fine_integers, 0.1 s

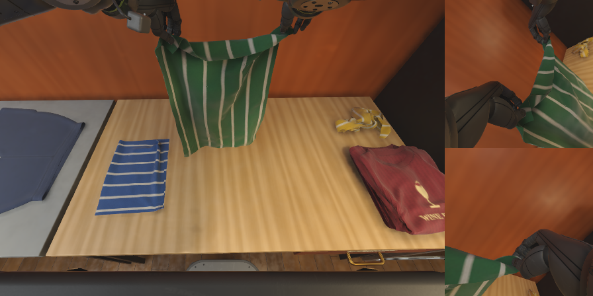R 567 -133 1292, 39 0 -92, 88 -30 37, 0, tips 14 38 101, 18 49 105, 6 47 105, -11 43 102, -23 44 92. L 525 106 1289, 34 0 -94, -80 52 -29, 0, tips 15 -40 101, 18 -51 106, 2 -47 105, -11 -43 102, -24 -44 92. Base. Head 0 54. Camera 127 0 1468, 58 0 -81, 0 -100 0
56710,-13308,129156,23101,17027,4680,0,1424,3845,10127,1800,4873,10490,604,4741,10488,-1079,4255,10233,-2315,4376,9202,52459,10622,128909,-13796,24706,-2454,0,1469,-4004,10147,1760,-5135,10566,230,-4726,10483,-1095,-4274,10186,-2358,-4392,9202,0,0,0,-7,9497

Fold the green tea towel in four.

56698,-13310,129184,23100,17025,4690,45,1863,6922,7922,1611,2641,9355,447,3539,9875,-1080,4264,10236,-2330,4437,9202,52446,10624,128934,-13799,24698,-2451,0,1866,-7109,7841,1623,-2523,9261,393,-3562,9873,-1088,-4324,10164,-2354,-4388,9202,1,-3,2,-19,9489
